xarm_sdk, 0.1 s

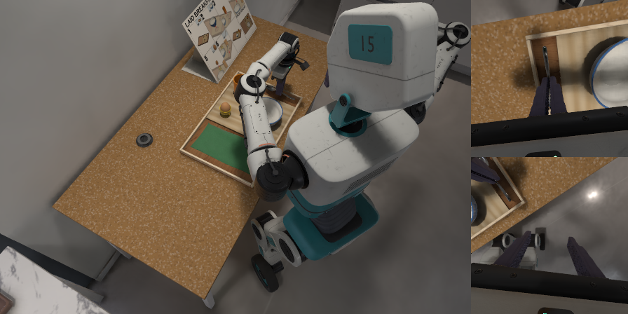R 350 -280 163, 0 0 -100, -15 -99 0, 80. L 492 -123 45, -1 -1 -100, -53 85 0, 5. Base. Camera -221 526 1116, 42 -26 -87, -50 -87 2
right.set_servo_cartesian([350.0, -280.3, 163.5, 179.9, -0.2, -8.5])
right.set_gripper_position(531)
left.set_servo_cartesian([491.7, -122.7, 45.0, 180.0, -0.8, -148.2])
left.set_gripper_position(33)
base.move(0.0, 0.0, 0.0)

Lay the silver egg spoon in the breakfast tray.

left.set_servo_cartesian([491.6, -122.7, 39.0, 180.0, -0.7, -148.3])
left.set_gripper_position(0)
